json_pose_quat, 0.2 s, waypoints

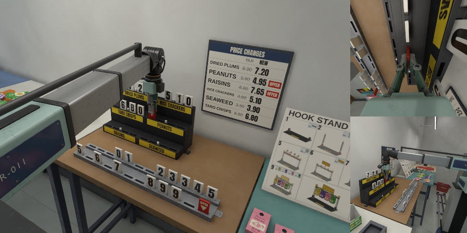R 223 -830 154, 0 0 -100, -1 -100 0, 5. Base. Camera -296 -53 612, 41 -78 -46, -87 -49 5
{"arm": {"position": [0.223, -0.830, 0.154], "rotation": [0.000, 1.000, -0.004, 0.001], "gripper": 0.005}, "base": [0.000, 0.000, 0.000]}

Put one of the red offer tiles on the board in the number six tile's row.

{"arm": {"position": [0.223, -0.830, 0.146], "gripper": 0.019}}
